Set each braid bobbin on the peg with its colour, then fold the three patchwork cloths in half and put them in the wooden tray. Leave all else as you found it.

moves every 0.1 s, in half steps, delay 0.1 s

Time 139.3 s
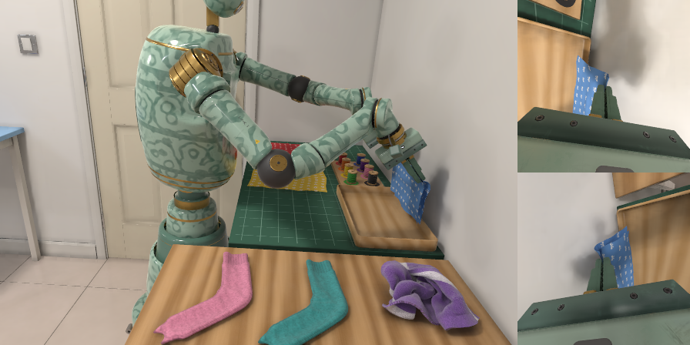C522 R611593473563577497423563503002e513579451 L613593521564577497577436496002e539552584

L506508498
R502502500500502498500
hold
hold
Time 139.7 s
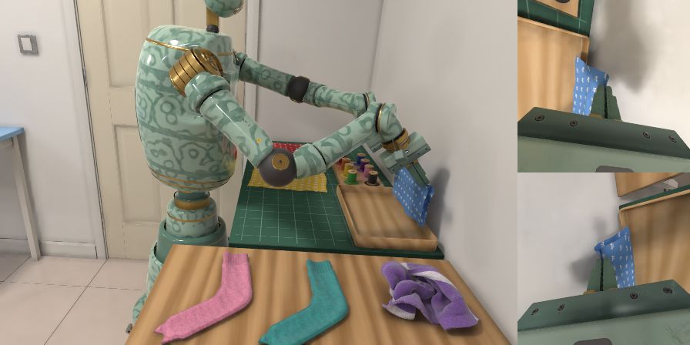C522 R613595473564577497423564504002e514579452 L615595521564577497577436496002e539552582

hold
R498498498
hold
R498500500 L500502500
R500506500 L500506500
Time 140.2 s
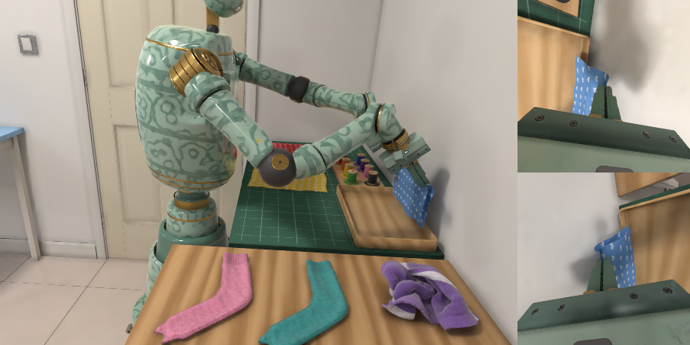C522 R613595473564577497423564504002e514579452 L615595521564577497577436497002e539552582

R500512500 L498510500
R498514500 L498514500
R498518500 L496518502
R496520500498498498500 L494520502
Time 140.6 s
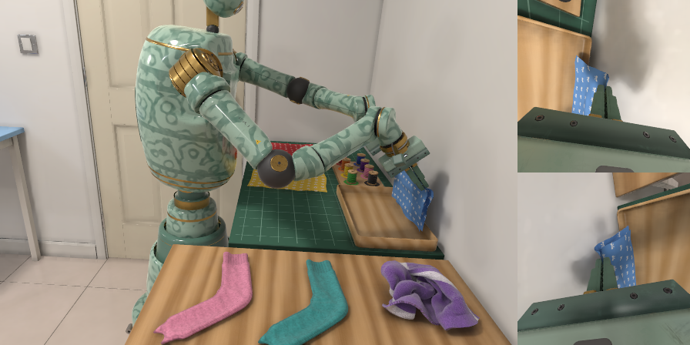C522 R613598473564577497423564504002e513579452 L615598520564577497577436497002e538553582

R490520500 L490520501
R484516499500500500500 L484518501
R480514501 L480516501
R478514501 L480514503
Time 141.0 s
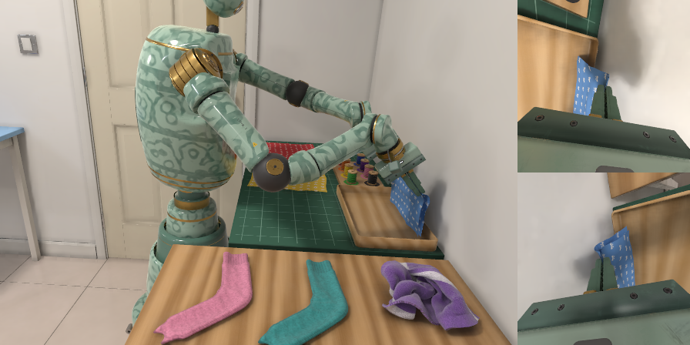C522 R611602473564576497424564503002e511581451 L613603520564577497577436497002e538556583

R478514501 L480514503
R478514501 L478514501
R480514501e482516499 L478514501
R480516501 L478516503
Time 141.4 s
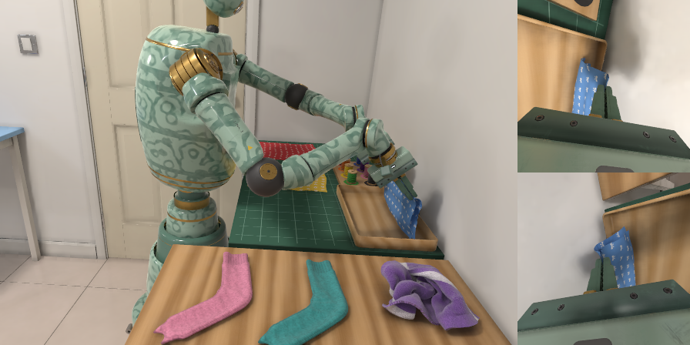C522 R606605473564577497424564503002e507584450 L608606521564577497577436497002e537559585

R480514501 L480516503e501508512
R478514499 L480514501
R480512499 L482512501
R484512501 L484510501
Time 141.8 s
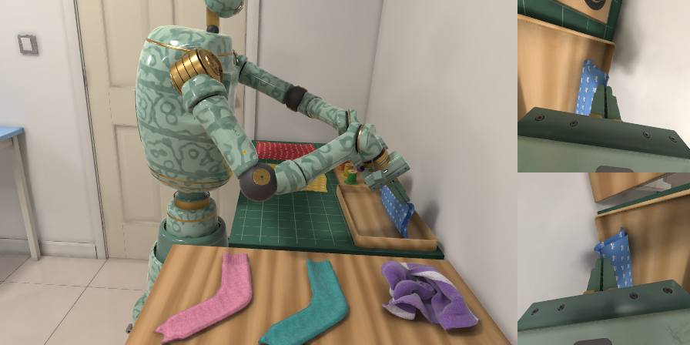C522 R602609473564577497423564503002e503587449 L604609521564577497577436497002e537561588

R490508501 L488506501
R492506500 L492506502
hold
L498500502
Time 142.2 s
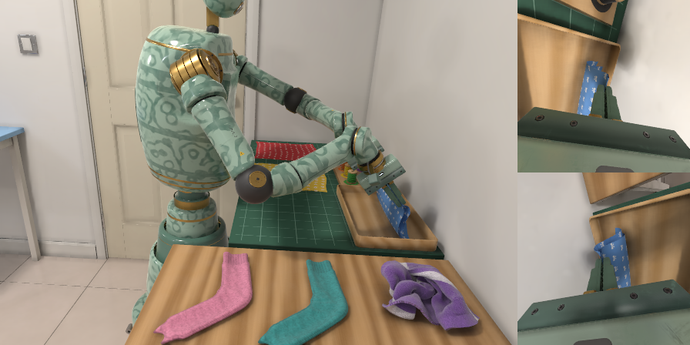C522 R600611473564577497423564503002e501588448 L602611521564577497577436497002e537563589

hold
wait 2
R496502500 L496500500
R492504500 L492504502
R486508501 L486508501
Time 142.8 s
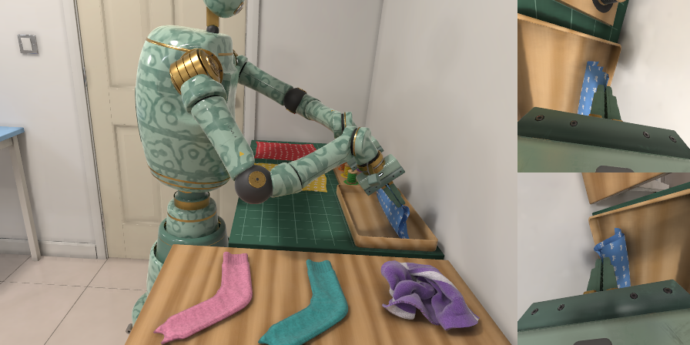C522 R600611473564577497423564503002e500588448 L602611521564577497577436497002e537563589

R482512501 L484512501
R478516501 L480516501
R476518501 L476518503
R474520503 L472518503
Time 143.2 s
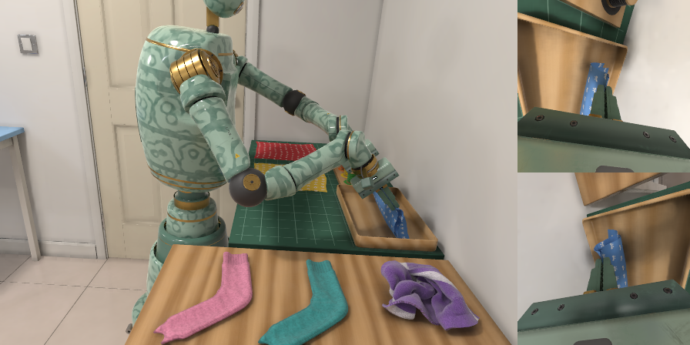C522 R596614473564577497424564503002e497590447 L598614521564577497577436497002e536565590

R474520503 L474518503
R474520501 L474520501
R474520501 L474520501
R476520501 L474520503
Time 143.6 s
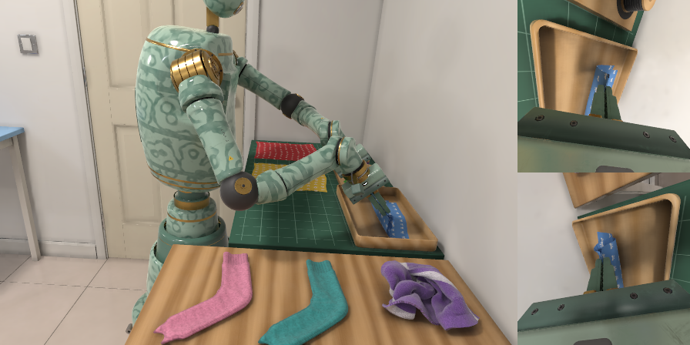C522 R590618474564577497423564503002e492591445 L593618521564577497577436497002e535569592

R476522503 L476522503
R478522501 L478522503
R478524501 L480524501
R482520499 L482520501
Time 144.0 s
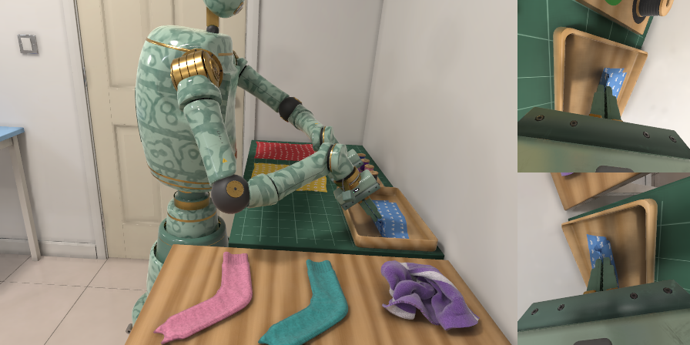C522 R586623474564577497424564503002e487593444 L588623522564577497577436497002e533572593

R484518501 L484516501
R488512501 L488514501
R492508500 L492510502
R496504500
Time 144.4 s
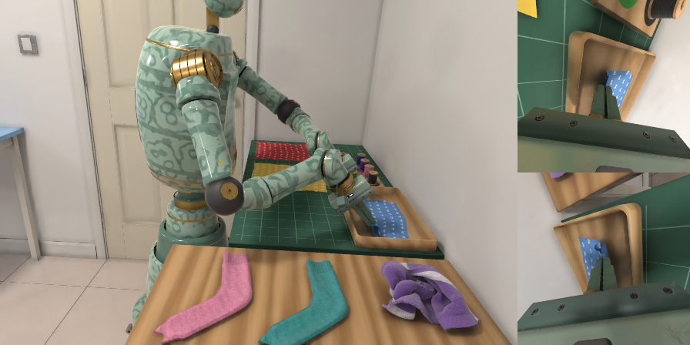C522 R583627474564577497423564503002e483594443 L585627522564577497577436497002e531575593

L498500500
hold
R500498500
hold
R494496500 L498496502
R490496501500502498500 L496496502
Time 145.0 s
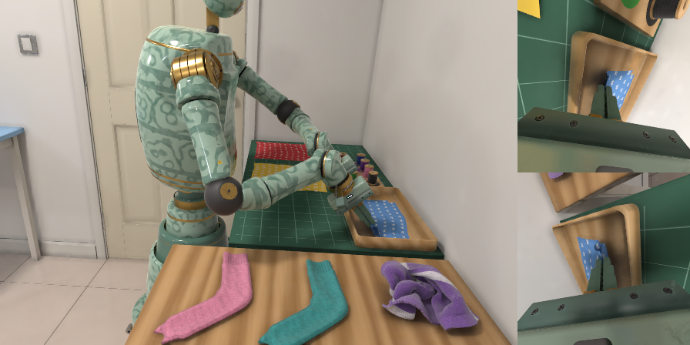C522 R582627474564577497423564503002e483594443 L585627522564577497577436497002e531575593

R486496501 L494496502
R488496499500500500512 L494496502500500498512
R492496500 L496496500
hold
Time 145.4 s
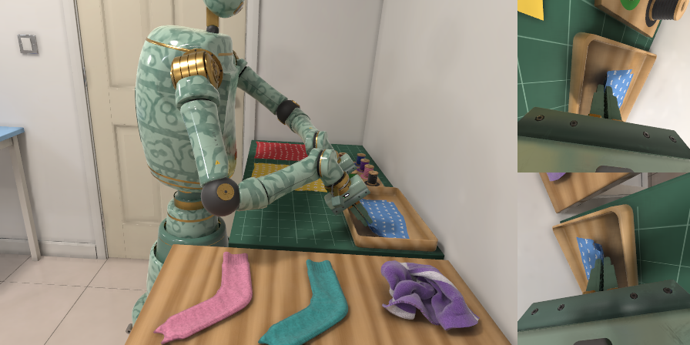C522 R580626474565576497424565504014e481594443 L584626522564576497576435497014e531575594

hold
hold
hold
hold
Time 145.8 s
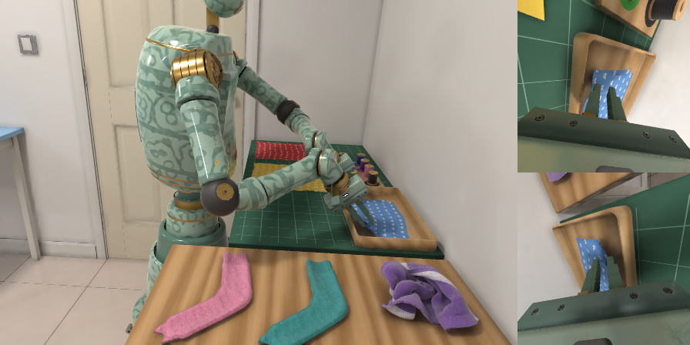C522 R580626474564576497424564504014e481594442 L584626522565576497576435497014e531575594

R498496500 L496496500e504492502
R494492500 L494492502
R490488500 L492488502
R488488501 L490488501
R488486501 L488486501
